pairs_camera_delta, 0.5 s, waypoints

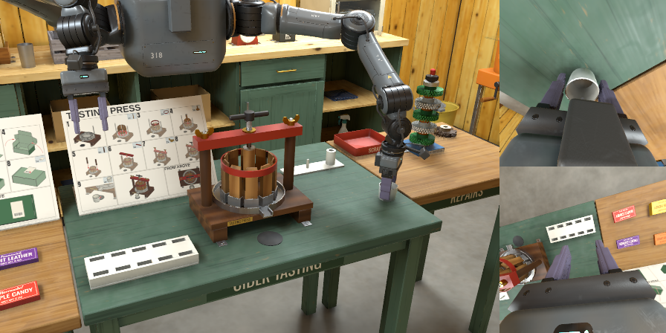R -349 -87 1111, 11 99 10, -94 14 -31, 48. L 418 72 1529, 0 91 42, 44 -38 81, 63. Base. Camera 1518, 1 -91 -42

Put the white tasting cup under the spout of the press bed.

R: position x=+0 y=+0 z=+0 | L: position x=-5 y=-9 z=-12 rotation rx=+0.0 ry=+0.7 rz=+0.4 grip=-14 | base forward=+0 left=+0 turn_left=+0.0
